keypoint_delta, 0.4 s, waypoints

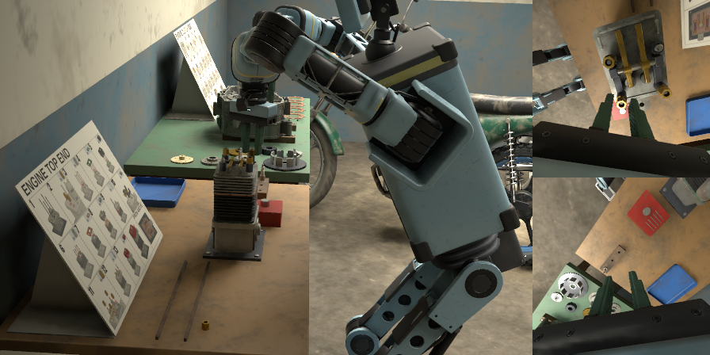R 14 444 2025, 0 100 0, -64 0 -77, 25. L -20 514 1738, 0 100 0, -85 0 52, 25. Base. Camera 760, 1 32 95, 100 -3 0

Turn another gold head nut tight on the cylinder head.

R500500500 L500500500521500486479500513
